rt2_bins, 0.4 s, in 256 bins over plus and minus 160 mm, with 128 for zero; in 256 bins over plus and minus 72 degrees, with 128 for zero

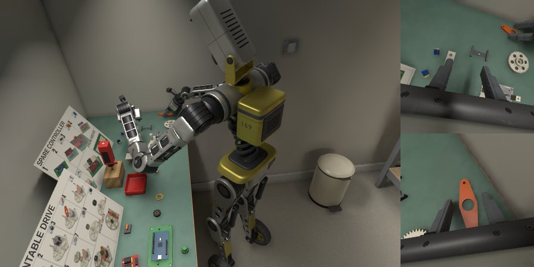R 646 -51 19, 60 37 -71, 53 -85 0, 52. L 571 214 137, 55 -39 -74, -58 -82 0, 52. Base. Camera -508 727 902, 58 -53 -61, -71 -70 -6

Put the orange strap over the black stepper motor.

0 128 128 127 128 128 128 227 128 128 128 128 128 128 135 128 128 128
